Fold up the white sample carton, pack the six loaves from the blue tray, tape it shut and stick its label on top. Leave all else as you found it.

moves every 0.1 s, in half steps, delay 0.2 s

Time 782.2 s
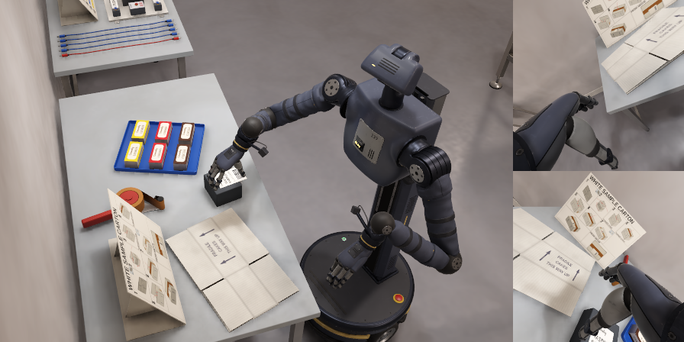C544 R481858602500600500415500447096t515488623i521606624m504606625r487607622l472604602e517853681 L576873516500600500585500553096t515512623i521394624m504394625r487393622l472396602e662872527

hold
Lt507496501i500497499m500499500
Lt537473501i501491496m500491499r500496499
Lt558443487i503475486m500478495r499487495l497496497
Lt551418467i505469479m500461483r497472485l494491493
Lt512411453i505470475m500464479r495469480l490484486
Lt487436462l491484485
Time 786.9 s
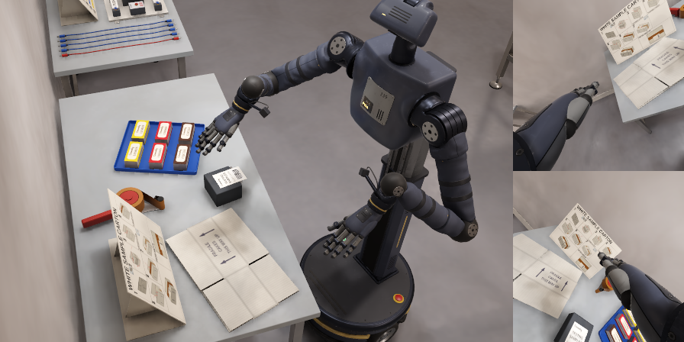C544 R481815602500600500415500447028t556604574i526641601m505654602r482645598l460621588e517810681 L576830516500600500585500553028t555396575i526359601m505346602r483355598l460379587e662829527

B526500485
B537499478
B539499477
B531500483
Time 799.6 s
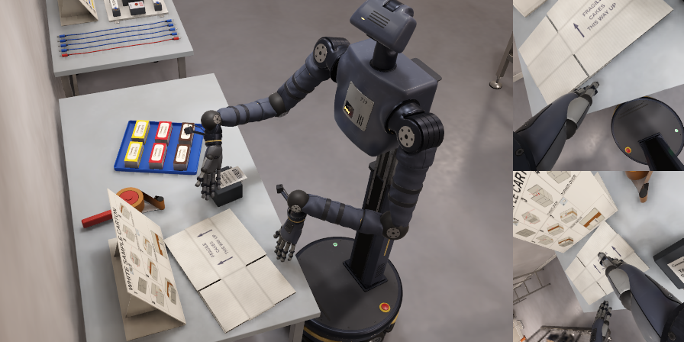C544 R472843585546521414455589497028t556604574i526641600m505653602r483645597l460623585e526829674 L543888565550580533567440544028t555396575i526359600m505348604r483355598l461378587e613839537

R476564536506502500500 L513468508
R484574527 L516466509
R487572519 L516466509
R492558513 L511474507
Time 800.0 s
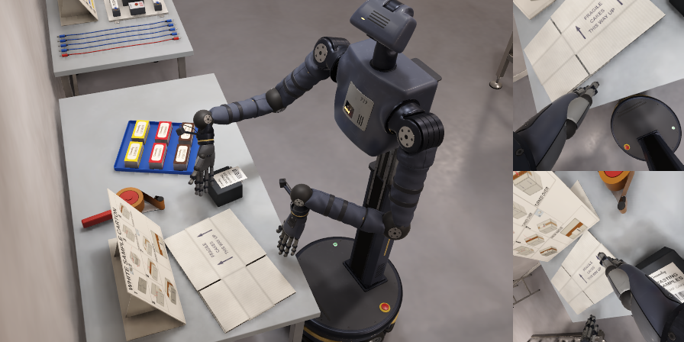C544 R466854595546526415457590504028t556604574i526641600m505653602r483645597l460623585e524826677 L546882567550580533567440544029t555396575i526359600m505346602r483355598l461378587e615839537

R494538508 L506482504
R497518503
R500506500
L500500500
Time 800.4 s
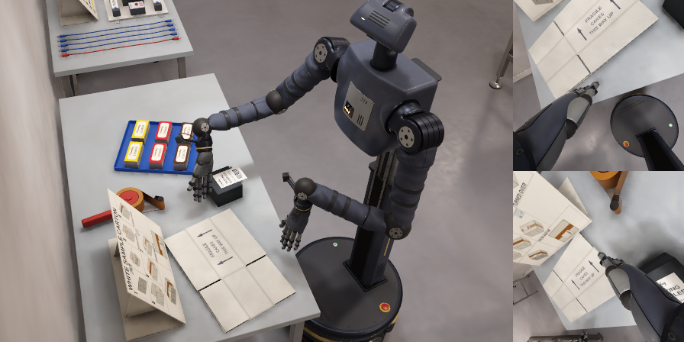C544 R464865598546526415457590504028t556604574i526641600m505653602r483645597l460623585e525827676 L548877568550580533567440544029t555396575i526359600m505346602r483355598l461378587e616840537

hold
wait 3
R503498501
R503496503
hold
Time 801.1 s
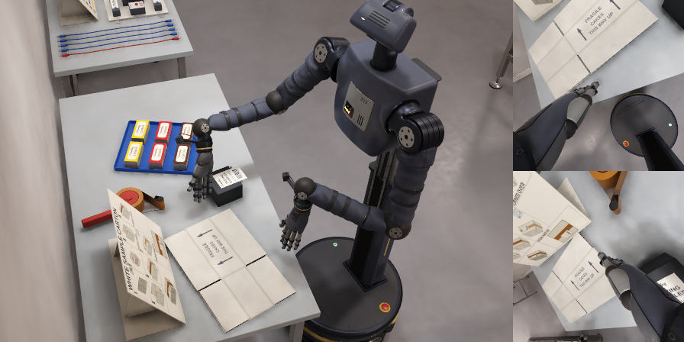C544 R464865598545526415457590505028t556604574i526641600m505653602r483645597l460623585e525827676 L548877568550580533566440544029t555396575i526359600m505346602r483355598l461378587e615840538

hold
hold
R502514495 L494512496
R505528490 L486524490
R508540487499502498500 L479536482500502500500
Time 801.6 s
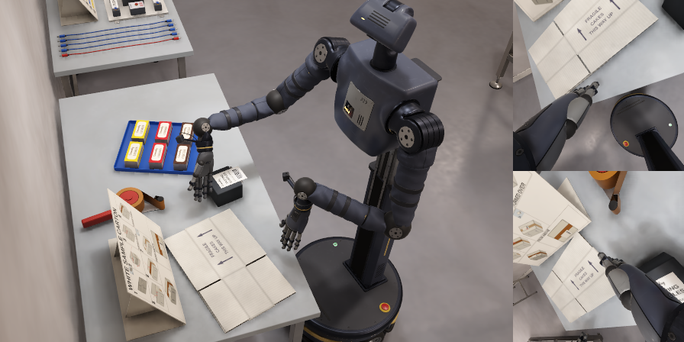C544 R464865598545526415457590505028t556604574i526641600m505653602r483645597l460623585e525827676 L548877568550580533566440544029t555396575i526359600m505346602r483355598l461378587e615840538

R509548484 L476542479
R509548484 L476542481
R507540485 L480534484
R508530487501502502500 L485526488
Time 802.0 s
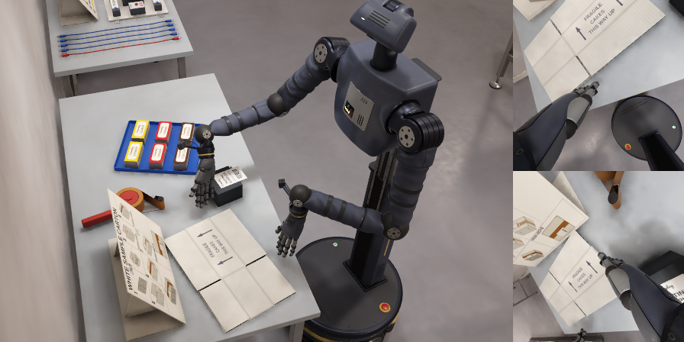C544 R466873596545525414458591505028t556604574i526641600m505653602r483645597l460623585e526829673 L544884565551580533567440544029t555396575i526359600m505346602r483355598l461378587e613839537

R507522489 L494518494
R508516491 L497514497e497498492
R508512491 L497514499
R506508494 L497516499
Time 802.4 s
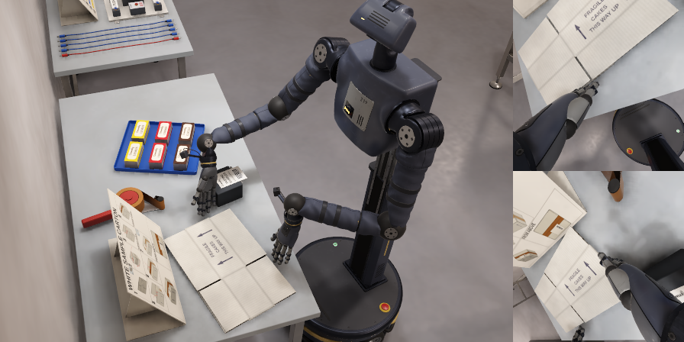C544 R467880593544526414457590505028t556604574i526641600m505653602r483645597l460623585e528830670 L541890562551580533567440543029t555396575i526359600m505346602r483355598l461378587e611839537

R504504494l499500500 L500514500
R506504494 L502516499m500499499
R508504491l499500500 L501518497m501499498
R509504489l499500500
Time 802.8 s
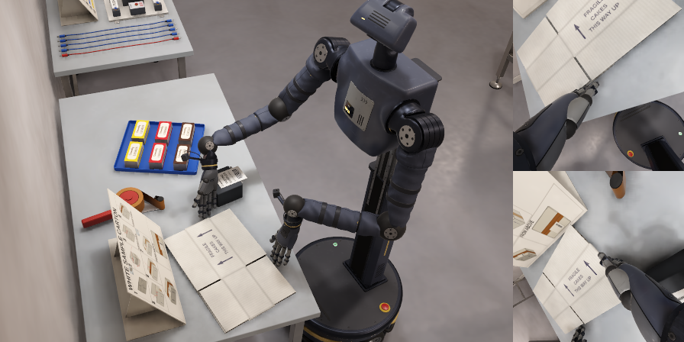C544 R468881592544526414457590505028t556604574i526641600m505653602r483645597l461623585e528831669 L540892562550580533567441544028t555396575i526359600m504347603r483355598l461378587e611839536

R509504484l499500500
R510504486l499500499 L503514497506502492500
R509502489 Lm502497497
hold
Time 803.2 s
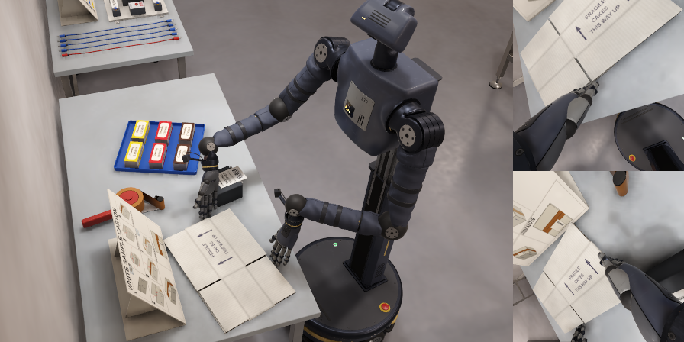C544 R469881590545526415456590505028t556604574i526641600m505653602r483645597l460624584e528831668 L540893562547583531569444545028t555396575i526359600m503349603r483355598l461378587e612839536

Rl499498502
R504504494l499498502 Lm503497497
Rm499499501
Rm499499502 Lm503496496
R506504492
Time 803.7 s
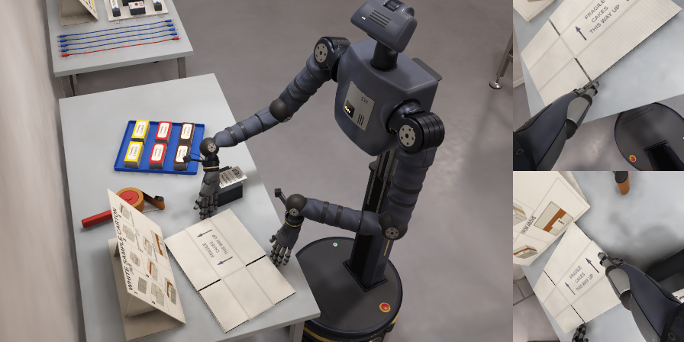C544 R469881589545527415456590505029t556604574i526641600m505654601r483645597l460623584e528831668 L540893562547583530569444545028t555396575i526359600m503348604r483355598l461378587e612839536

R507504489 Lm504496495
R508504491m499499501
Rm499498503
Lm504498497
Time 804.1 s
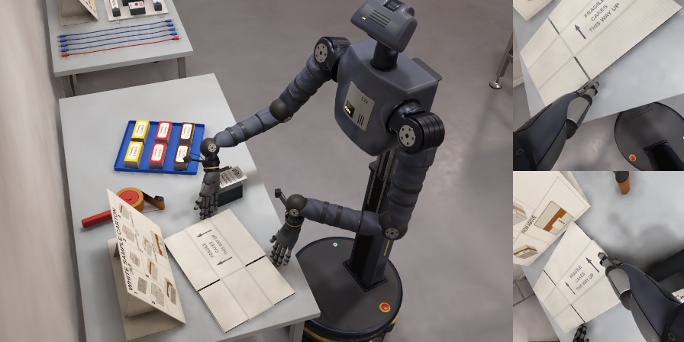C544 R470881589544527415456589505029t556604574i526641600m504655600r483645597l460623585e529831668 L540893562547583531569444545029t555396575i526359600m504346602r483355598l461378587e612839536

Rm499498502
Rm499496504l499500501 Lm504496495
R506500494498502494500m499497503
R506494494m499498502l499499502 Lm504496494
R506486494496500493500m499496503 Lm504497494
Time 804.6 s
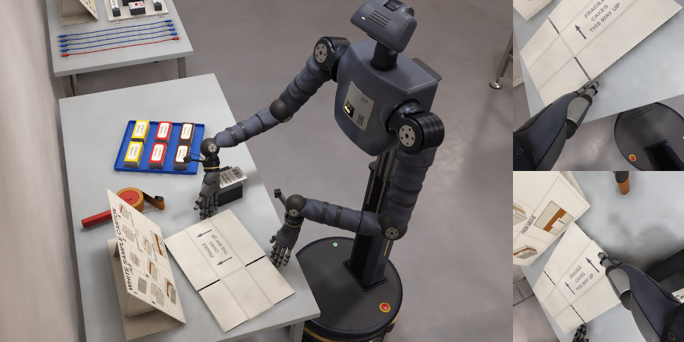C544 R470881589544527415455589506029t556604574i526641600m504655601r483645597l460623585e529831668 L540893562547583531569443546028t555396575i526359600m504347603r483355598l461378587e612839536

R507480496494500494500m499498501l500498502 Lm505497495
R505472496493500492500m498496503l500497503 Lm505497494
R504466494491498492500m497497501l500501499 Lm505498495
R504458492489496491500l500502498 Lm505497493
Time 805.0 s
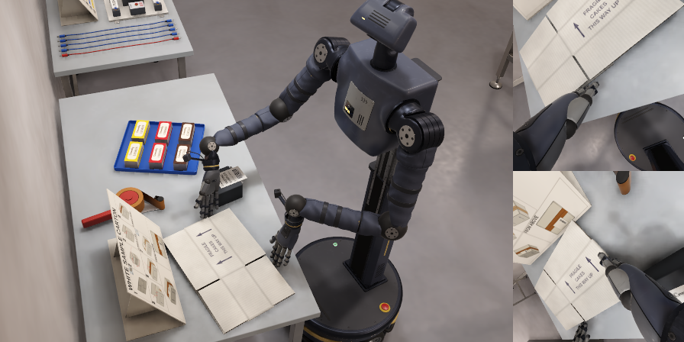C544 R470878589545526414457590504029t556604574i526641600m506655601r483645597l459622587e529831669 L540893562548582531569443546029t555396575i526359600m504346602r483355598l461378587e612839536

R506456492489494491500m496498500
R506448492486494490500m497495503l501502498 Lm505495491
R508444491484494491500m497495505 Lm505499495
R510440486482494491500m497494507r500499501l500501498 Lm504497494
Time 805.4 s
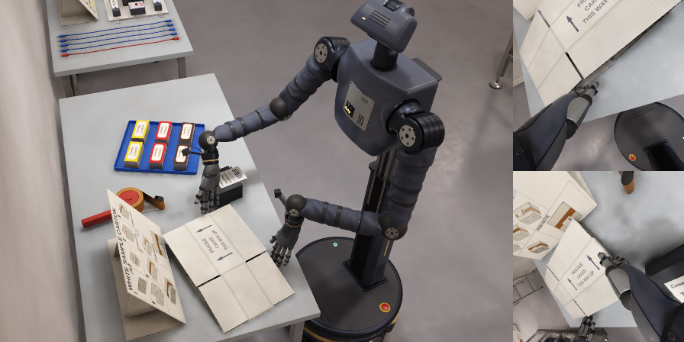C544 R471870589547520414460591499030t556604574i526641600m505657596r483646597l459623586e528831670 L540893562548582531569443546029t555396575i526359600m504345599r483355598l461378587e612839536

R516438478482492491500m497494508
R523440467482492496500r500499501 Lm503499499
R528446459483494499500m498493509r500499501l500501499 Lm503500502
R536456450488496502500m498493509 Lm503501504
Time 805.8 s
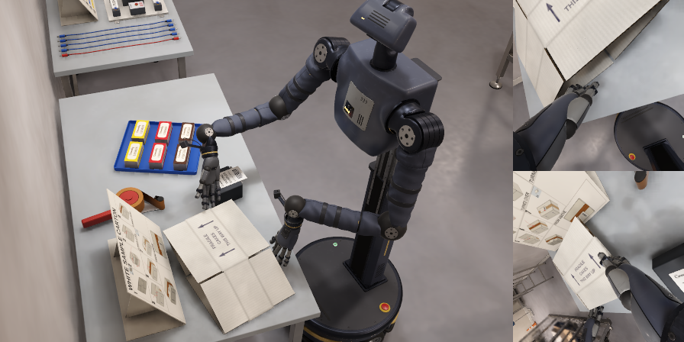C544 R472859588550510414463592489030t556604574i526641600m504657595r482646596l460623585e528830671 L540894562548582531568443545030t555396575i526359600m505343593r483355598l461378587e611839536

R541464442491498503500m498493510 Lm503502505
R543474435493500504500m497493509l500501498 Lm504503506
R544484432495500504500m496492509 Lm505504507
R548492429495500504500m494493508 Lm507504507
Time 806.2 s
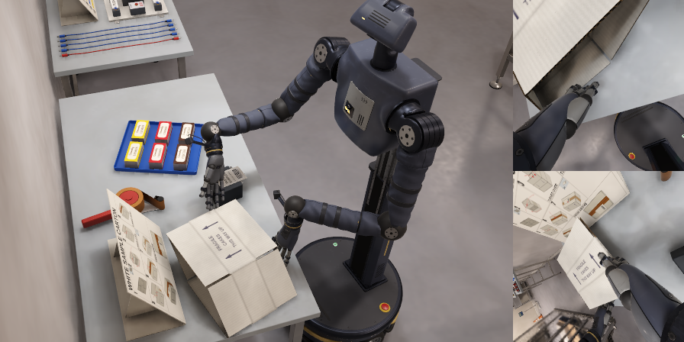C544 R478847578552505415459589481030t556604574i526641600m506656598r483645598l460623585e530832669 L540894562549582531568442545032t555396575i526359600m503340591r483355598l461378586e611839536

R548500429495500504500m493493508l500501499 Lm508504507
R544506436496498501500m492494506r498501499 Lm509504506l499499499
R526496451494500502500m496497503r499500500 Lm510506507l499498498
R514496474l499501498 Li500500499m509509510
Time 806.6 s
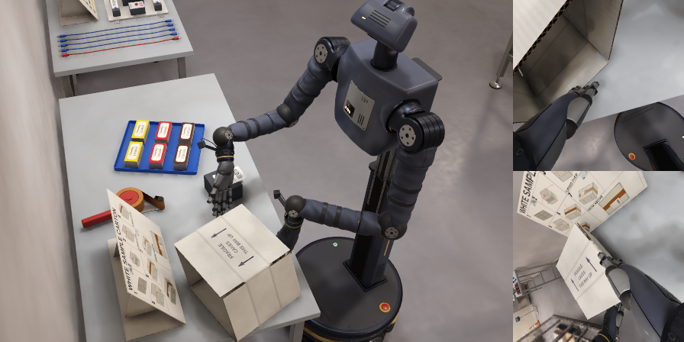C544 R485844567550509414452586481027t556604574i526641600m506651604r483645598l461622587e534835664 L540894562548582531568443546031t555396575i526358600m501341594r483355598l461378586e611839536

Rm500499501 Lm509508509l500498498
Rm501500500 Lm509509511
Rm501501500l500501499 L504508505i500499499m510510511l500499498
Rm502501499 Li501495494m510509510l500500499
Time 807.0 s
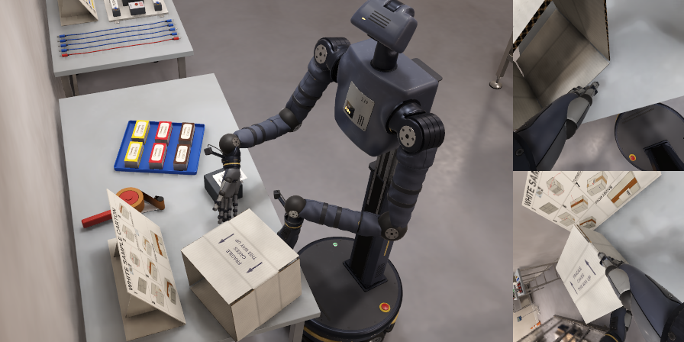C544 R491843559550508414451584479026t556604574i526641600m500649606r482645598l460622586e536836660 L540893561548582531568443546030t555396575i526360602m503343597r483355598l460377585e611839536

Rm502501499l500502498 Li501496495m510510511l500501501
R499502498m503501499l500502498 Lm509511512
R499502490500498500500m503501499 Li500498497
R501502478500496500500m503500499 Lm509511511l500501501
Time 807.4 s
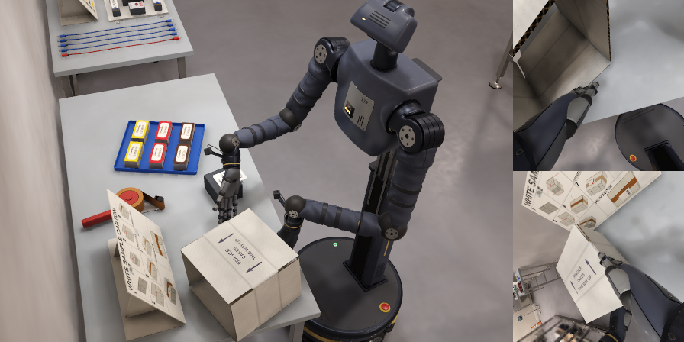C544 R490843559550508414451585479028t556604574i526641600m501651604r482645598l460623586e536836660 L539893561547583531568444547030t555396575i526359600m504344599r483355598l460376583e611839536

R506502462500492500500i501502497m503500500e482494477 Lm509512512
R509502446501490502500i501502497m502500500e470488474
R513504439503490501500i501502496l500499500e464484470
R516506435503490501500e464480468 Lm508511511
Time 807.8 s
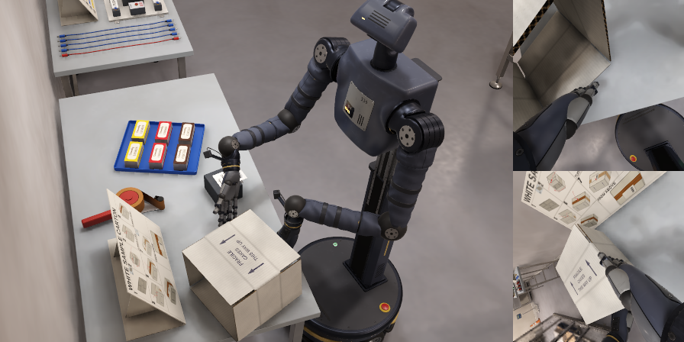C544 R491844555552508415451585478029t556604574i526642599m504653602r482645598l460624584e534835658 L539893561547583531568444547029t555396575i526360601m505345600r483355598l460377585e611839536

R520510436505494502500l500499501e461478473
R524512439510496503500i500501499e461476477
R527516442511498502500m501498502e463476477
R527520444510500503500e476480468
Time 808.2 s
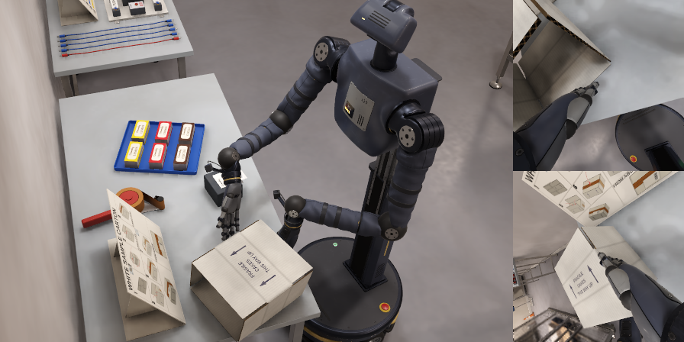C544 R494845543557510419452585477029t556604574i527642599m505654601r482645598l460623584e527831651 L539893561547583531568444547029t555396575i526360601m505346601r483355598l460377585e611839536

R528526446510500503500i500501498e495490460 Lm507511511
R529528448510500505500
R528530450510502503500
R525528456510502503500i500500499
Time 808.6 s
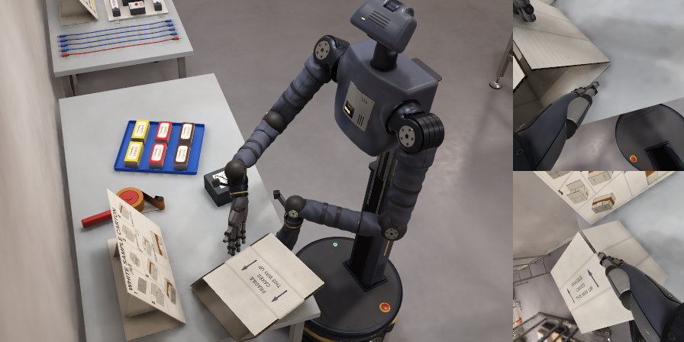C544 R500849531558518420450585483029t556604574i527642599m505653602r482645598l460623585e521827645 L539893561547583531568444547029t555396575i526360601m505346601r483355598l460377585e611839536

R519522468507500502500m500499501 Lm507512511
R513514481504500501500i500501499
R507512489i500504495r501500500
Lm506512511
